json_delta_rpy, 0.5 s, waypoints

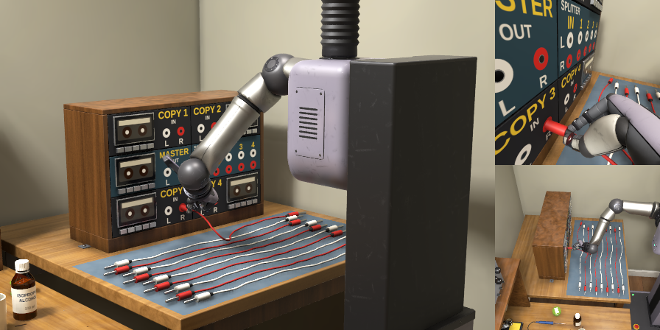R 601 -120 874, 68 -1 -73, -2 -100 0, 0, tips 11 32 104, 13 46 106, 5 38 53, -9 36 47. Base. Camera -802 1023 1334, 71 -68 -19, -69 -73 0

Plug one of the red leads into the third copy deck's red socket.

{"arm": {"position": {"x": -21.2, "y": 6.1, "z": 16.5}, "rotation": {"roll": 0.2, "pitch": -0.3, "yaw": 2.9}, "grip": 0.19, "thumb": {"thumb_x": 2.0, "thumb_y": -12.1, "thumb_z": -0.1}, "index": {"index_x": -1.1, "index_y": 13.8, "index_z": -1.3}, "middle": {"middle_x": 0.0, "middle_y": -1.3, "middle_z": 8.9}, "ring": {"ring_x": 0.0, "ring_y": -1.9, "ring_z": 8.4}}, "base": {"forward": 0.5, "left": 0.1, "turn_left": 0.0}}
